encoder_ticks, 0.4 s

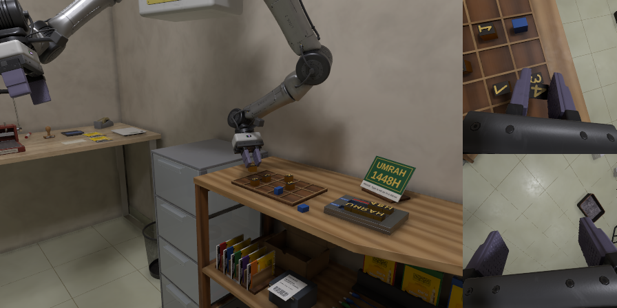R joints 46 21 -59 90 -120 82 -80, 517 -32 1203, 0 35 -94, 72 65 24, 94. L joints -27 28 -76 90 -49 -95 -33, -42 214 947, 43 55 -72, 79 -62 0, 25. Torso joints 716. Camera 889 738 1260, -81 -53 -26, -55 84 0
2566,2285,1378,3074,686,2985,1142,94,1743,2369,1186,3077,1489,964,1672,25,716

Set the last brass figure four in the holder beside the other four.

2566,2285,1378,3073,686,2984,1142,94,1729,2492,1233,3120,1560,1019,1757,0,717
